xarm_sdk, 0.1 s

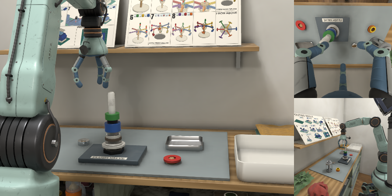R 448 63 261, 0 1 -100, 40 91 1, 82, tips 0 -49 147, 43 25 146, -42 24 147. Base. Camera -663 -463 450, 94 29 -20, 29 -96 -3
arm.set_servo_cartesian([447.8, 63.3, 261.3, 179.4, -0.3, 156.2])
arm.set_gripper_position(490)
arm.move_thumb(0.0, -48.9, 146.8)
arm.move_index(42.5, 24.7, 146.4)
arm.move_middle(-42.1, 24.5, 146.5)
base.move(0.0, 0.0, 0.0)

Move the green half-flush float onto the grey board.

arm.set_servo_cartesian([440.7, 20.4, 260.9, 179.9, -0.3, 156.2])
arm.set_gripper_position(493)
arm.move_thumb(0.0, -48.9, 146.9)
arm.move_index(42.6, 24.9, 146.5)
arm.move_middle(-42.9, 25.2, 146.5)
base.move(0.0, -0.1, 0.0)
